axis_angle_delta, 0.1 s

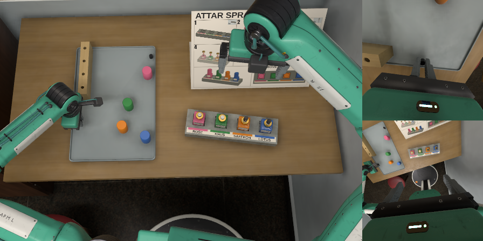R 489 -45 562, 0 1 -100, 0 -100 -1, 110. L 496 449 40, -1 0 -100, -100 -8 1, 13. Base. Camera 101 60 1344, 32 3 -95, 11 -99 0

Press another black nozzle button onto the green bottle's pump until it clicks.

right position: 0.0 -0.1 0.0; rotation: 1.00 0.01 0.00 0.1
left position: 0.5 -3.8 3.9; rotation: -0.03 0.09 1.00 1.4; gripper: 0.0
base: 0.0 0.0 0.0
